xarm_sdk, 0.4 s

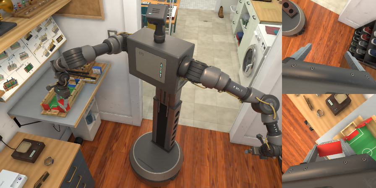R 522 -449 1101, 34 0 -94, 1 -100 0, 69. L -67 711 902, -41 -17 -90, -54 84 9, 110. Base. Camera 893 562 2074, -55 -46 -70, -63 78 -2
right.set_servo_cartesian([521.8, -449.1, 1101.3, 179.7, -19.9, 0.5])
right.set_gripper_position(537)
left.set_servo_cartesian([-67.3, 710.5, 901.6, 174.4, -25.5, -144.6])
left.set_gripper_position(850)
base.move(0.0, 0.0, 0.0)

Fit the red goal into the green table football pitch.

right.set_servo_cartesian([549.2, -508.8, 1106.6, 180.0, -20.0, 17.6])
right.set_gripper_position(494)
left.set_servo_cartesian([-67.1, 710.0, 902.2, 174.3, -25.5, -144.6])
